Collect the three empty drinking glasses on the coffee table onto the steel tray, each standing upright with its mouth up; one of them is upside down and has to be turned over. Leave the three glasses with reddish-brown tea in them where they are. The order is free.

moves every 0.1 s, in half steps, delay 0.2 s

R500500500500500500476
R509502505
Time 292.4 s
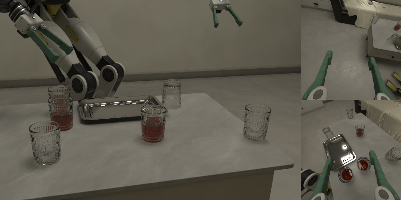C520 R432559520573568492490498401124e338451492 L604551685526565428405504470124e523461767

R524506511500498500500
R549514523500494497500
R571522536502492496500
R585524543502492496500
R593524547500490497500
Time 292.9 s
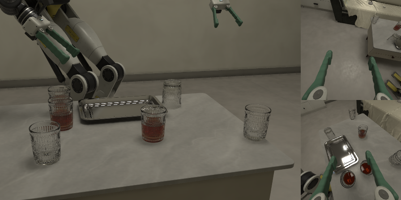C520 R442562525574566494493499400100e335461499 L604551685526565428405504469124e523461767

R594526548500490497500
R594526548502490496500
R594526548502488496500
R593526547502488496500
R593528547502490496500
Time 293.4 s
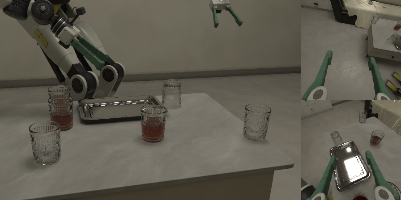C520 R465569536577564500501499400100e339484510 L604551685526565429405504469124e523461767

R593526547502490496500
R593526547502490496500
R593526547502490496500
R587524546500490497500
R579522542500492497500
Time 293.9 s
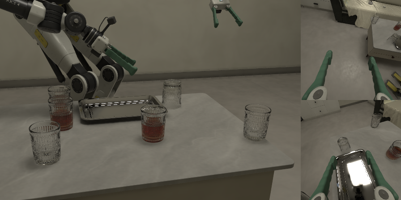C520 R491576549579560508510500401100e356505520 L604551685526565429405504469124e523461767

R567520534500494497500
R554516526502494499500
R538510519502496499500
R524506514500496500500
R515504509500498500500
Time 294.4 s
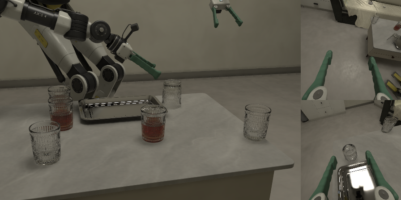C520 R510581559580558514517500401100e374517527 L604551685526565429405504469124e523461767

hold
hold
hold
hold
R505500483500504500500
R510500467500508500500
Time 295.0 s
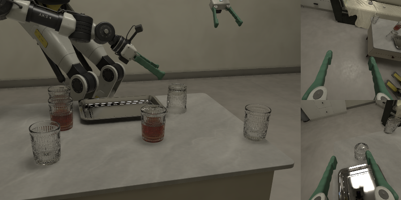C520 R512582560580558514518500402100e378518528 L604551685526565428405504469124e523461767

R513498455500510497500
R513498452500512497500
R512500463500510500500
R507500477500506500500
R503500490
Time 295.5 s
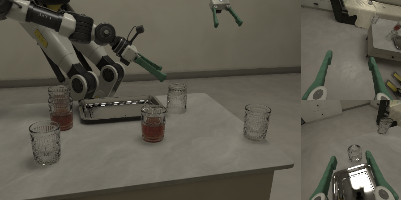C520 R515582551582557509511500401100e379518527 L604551685526565428405504469124e523461767

hold
R500500500
hold
R500502500
R508510501
R518522504
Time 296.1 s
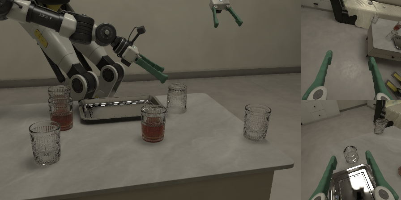C520 R516582548582557507508500400100e379518527 L604551685526565428405504470124e523461767

R534540504
R545552505498502501500
R548556506
R545552505
R537544504501500502500e555504502
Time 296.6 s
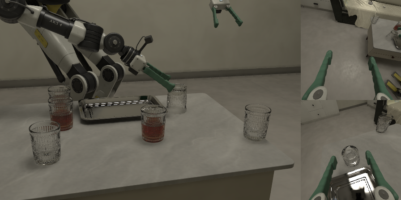C520 R524592549582557506507500400100e387521530 L604551685526565429405504469124e523461767

R528536503e546500497
R520526500
R511516501500500500460
R506506501500500500460
R502504499498500501460
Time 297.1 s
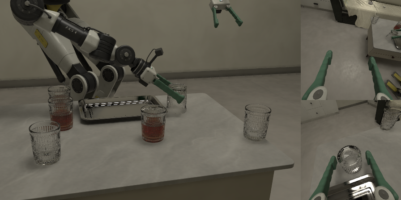C520 R532602550582557506507500400100e401523533 L604551685526565429405504469124e523461767

R502502499498500501464
R500500500
hold
hold
hold
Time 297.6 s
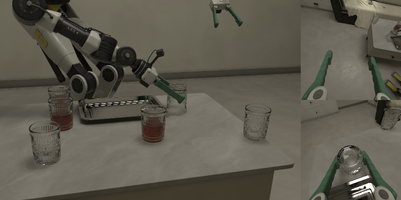C520 R533603550581558506507500400072e402523534 L604551685526565428405504470124e523461767

hold
R500482500506502501500 L493500491497498502476
R500464500512506503500 L484500477492498503500
R500446500521508504500 L471502459488496507500
R500436503528512506500 L461502444482492509500
R501438502532514505500 L452504436479492512500
R504448502533512507500 L447504430477492513500
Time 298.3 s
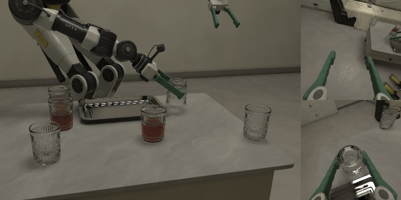C520 R532596550581559508503509400072e399522532 L601551680525562426405499468100e522463767

R502456503535512506500 L449502428477490513500
R504460502533514507500 L448502427476490514500
R501464502533514507500 L446502428474492513500
R502466503533512507500 L449502428476492511500
R502470503535512508500 L447504430477492513500
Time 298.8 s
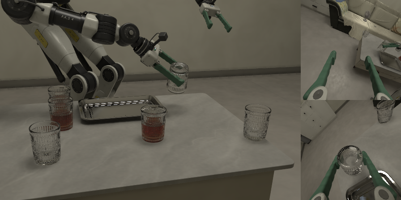C520 R533582551578560516489539408072e397521529 L587552661525549416410480462100e515474766

R502470503536514507500 L449502428477492513500
R502472503533514507500e505504509 L447504430477490513500
R502474503533514507500 L447504430476490514500
R502476503533514507500 L447504430476490514500e448566462
R503476500533512507500 L449502428476492511500e445564456
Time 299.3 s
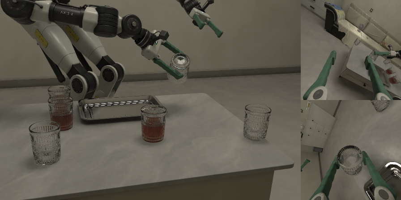C520 R534574552577559526475565428072e398521529 L573553641527532409417461461100e505489760

R503476500533512507500 L449502428476492511500
R503478500533514507500 L450502430477490513500
R502480503535514508500 L448504431477490513500
R502478503533514507500 L447504430477492513500
R503478500533514507500 L447504430477492513500
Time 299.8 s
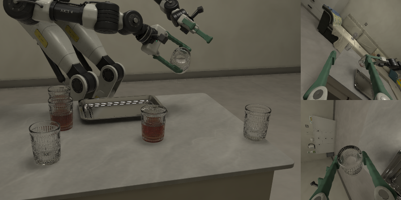C520 R534568552577554534462581456072e399522531 L559554622532515407426443465100e490506748

R502480503533512507500 L447502430477490513500
R502480503533512507500 L448504431477490513500
R502480503533514507500 L450502430476492514500
R501482502533514507500 L450502430477492513500
R503482500533514507500 L448504431477490513500
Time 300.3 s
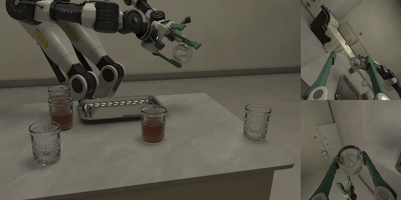C520 R535562553578548541453587489072e401522533 L544555603540499408437427474100e476518731

R504482502533514507500 L450504433477490513500
R504482502533512507500 L453504437480492513500
R503484500531512507500 L460502445483494511500
R501486502525510506500e503506520 L468502456486494508500
R501490502518506504500 L478502469489496506500
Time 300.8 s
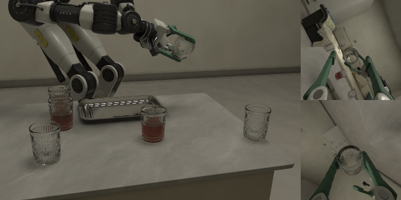C520 R536558553581539544447582523072e401524537 L531555584548485414448416486100e462525710

R501494502511504501500 L485500481495498504500
R500496500506502501500 L494500492498500501500
hold
hold
L500500500
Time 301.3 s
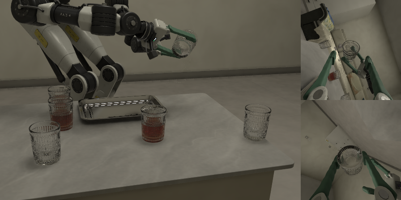C520 R536555553582535545447575539072e402524540 L526556576551480417452412492100e458526701

L500500497
L505498491
L512496480
L523492461
L531488445501500502500
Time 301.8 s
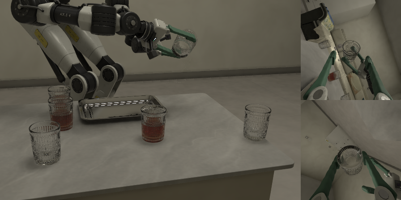C520 R536555553582535545447575538072e402524540 L526555575551480416452413492100e458526700

L534486443
L529488447
L525492457
L520492464
L514496476e507500477
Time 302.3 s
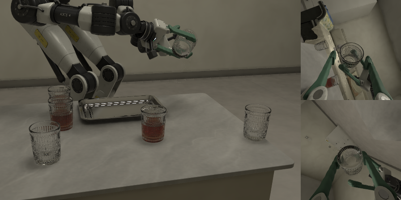C520 R536556553582535545446575538072e402524540 L534552561551480416453412492100e464527689

L509496485501500502460e500500484
L504498492501500502460
L503498498500500500460
L502500499500500500465
hold
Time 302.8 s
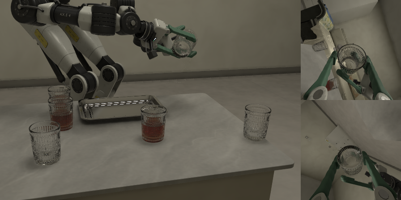C520 R536555553582535545447575538072e402524540 L537551556551481416453412491086e467527683

L500500500
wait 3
R500500500500500500528
hold
hold
L500498500
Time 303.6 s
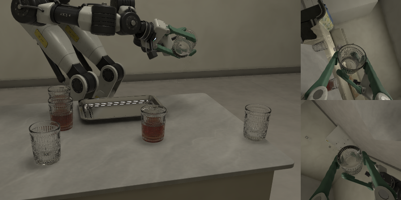C520 R536555553582535545447575538077e402524540 L537552556551481416453412491077e467527683

hold
hold
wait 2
R485494491496500501500
R471488479490498500500
R463486466482496499500
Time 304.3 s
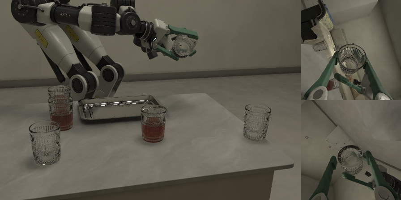C520 R536556553582535545446575538100e402524540 L537552556551481416453412491077e467527683

R466490453473494498500 L497500500500502500500
R480498449467492500500 L489502499502504496500
R497506454464490500500 L478506497505508491500
R511512459464490500500 L461514495512512486500
R519514460464492500500 L445520492515518480500
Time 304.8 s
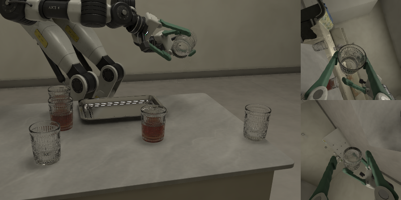C520 R528553542580545540445582517100e395521529 L536552556549481415451413491077e468527685

R522516460464492500500 L437524491515520478500
R524520463463492501500 L435524492515522478500
R529518462463492501500e529494488 L434524491518522478500
R530520464464492500500 L435524492520522477500
R531522465464492500500 L435524492517522476500
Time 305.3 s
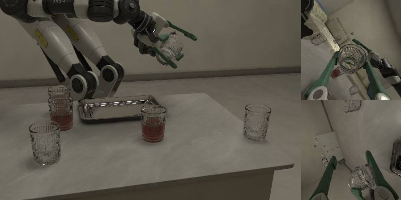C520 R534558532577557529445582483100e402518523 L520558554531487406434426489077e475528692

R534522463463492501500 L435524492517522476500
R537522463463492501500 L435526492517522476500
R537522466463494498500 L433526492518522478500
R538522468463494498500 L435524492518522478500
R540522466464492500500 L435524492518522478500
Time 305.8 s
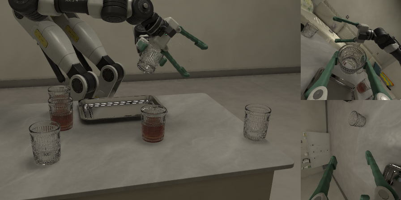C520 R544564521575565514448571452100e410516519 L502566552510500400417445492077e482527696

R541524465464492500500 L437526494517522476500e517498499
R541524468463492498500 L435524492517522476500
R542522469463492498500 L434526494518522478500
R544522468463494498500 L435526495518522478500
R544524468463494501500 L437524494517522476500
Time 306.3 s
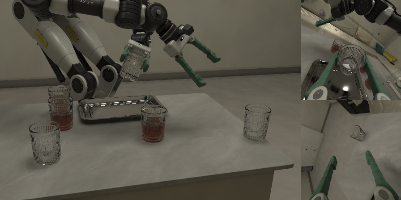C520 R554570513575566499453553429100e418513518 L486572550493515401407463501077e486527696

R545526470463492501500 L435526495518522478500
R546524469463492498500 L435526495518522478500
R544524468463492498500 L435524495518522478500e530494467
R543524471466492499500 L437524494517522476500e545488457
R543524471467494500500 L439526494518520478500e547486450
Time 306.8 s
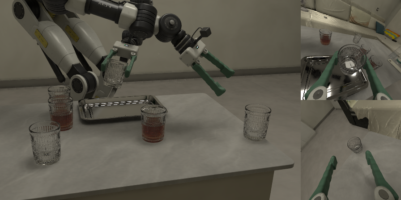C520 R566577504575563483459525412100e432509518 L468580548479535409403482516077e490526691

R534518478474496500500 L446522496517518479500e539486449
R521510488482496499500 L455516497515516483500e529486452
R509504495 L469512499510512490500e520488464
R503502500 L479508499505508493500e513492474
L490504500e507496487
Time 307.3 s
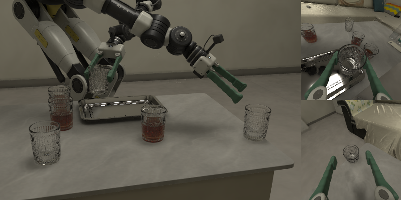C520 R576582498577557471465500406100e446505524 L453586547472553420405498531077e500523678

R500500500 L497500500
L500498500500500500500
hold
L500500500
L500514500
L500528500
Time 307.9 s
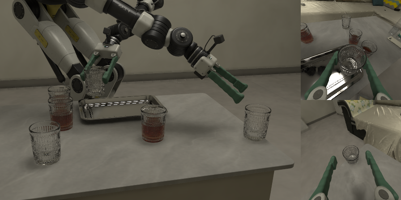C520 R576582497577557471465500406100e447505525 L450587547471556422406500535077e502521675

L500542500e495498484
L499548498502500499500e500496474
L500544500e496498478
L500534500
L501524502
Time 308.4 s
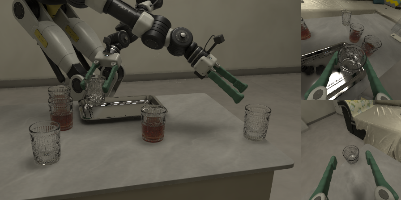C520 R576582498577557471465500406100e447505524 L450598546471556422406500535077e500521670

L500514503
L500506500
hold
hold
hold
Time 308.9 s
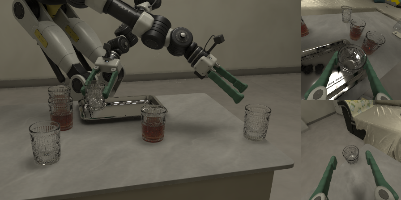C520 R576582498577557471465500406100e447505524 L450602546471556422406500535077e499521669

L500500500500500500519
hold
hold
hold
hold
hold
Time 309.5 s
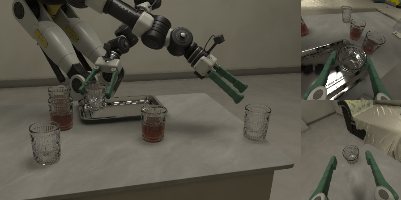C520 R576582498577557471465500406100e447505524 L450602546471556422406500535096e499521669

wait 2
L503488510
L510474523
L522460541
L533448555500502500500
L546448568500504500500
L554456572500504500500
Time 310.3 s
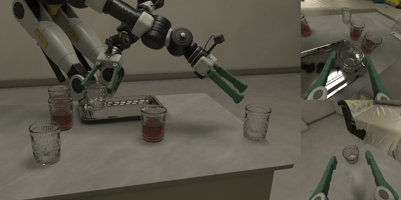C520 R576582498577557471465500406100e447505524 L452596551472557423406500535096e504521675

L559464575498506501500
L562470576498506501500
L565476576500506500500
L567478575498506501500
L567480575500506503500
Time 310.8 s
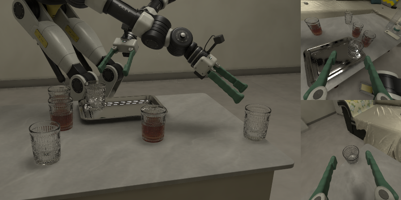C520 R576582498577557471465500406100e447505524 L467585571469557424408501538096e521514696

L568482574501506502500
L568486574500508500500
L569488575498508501500
L569490575498508501500
L571492574500506500500
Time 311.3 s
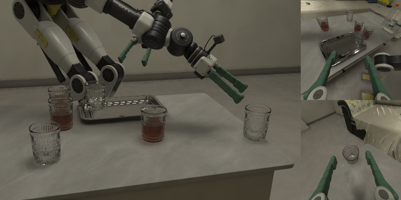C520 R576582498577557471465500406100e447505524 L485579592465557426410500543096e533501715

L567494572500506500500
L562494566498506501500
L548496551500506503500
L532496531
L516498513500502500500
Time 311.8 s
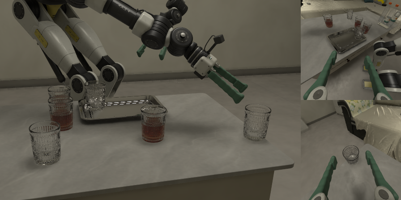C520 R576582498577557471465500406100e447505524 L504577612460556427412500548096e539488730

L505500503
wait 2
L500500500
R500498500
Re495512497 L500498500e507500502
Re488520491 Le508504504
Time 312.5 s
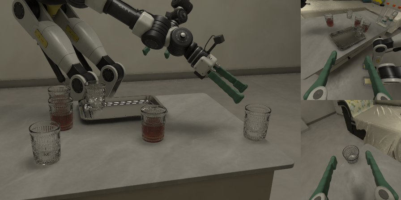C520 R576582498577557471465500406100e447505524 L508577616459556428413500550096e540485732

R500500500e486526486 Le506510508
Re486528483 Le506512511
Re485532481 Le506516511
Re486534478 Le507516512
Re486536478 Le510518513
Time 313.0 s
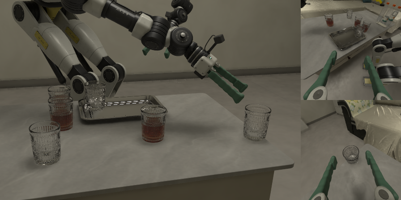C520 R576582498577557471465500406100e444510522 L508576616459556428413500550096e542487733

Re487538477 Le510520513
R501498502e488540479 Le508520514
Re488540479 Le509522511
Re490540480 Le509522511
Re492540481 Le509522511
